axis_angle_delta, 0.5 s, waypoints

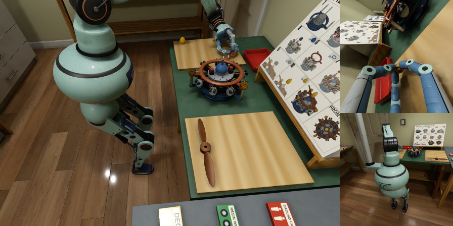R 544 56 848, 19 -93 -32, -7 31 -95, 14, tips 0 -9 143, 17 5 144, -17 7 145. Base. Camera 204 -758 1342, 2 67 -74, 100 -8 -4

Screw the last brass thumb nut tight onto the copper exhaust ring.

position: -0.6 -0.4 -0.2; gripper: 0.1; thumb: 0.0 0.2 -0.1; index: -1.1 -0.2 -0.5; middle: 1.3 -0.4 -0.6
base: -0.1 0.0 0.0
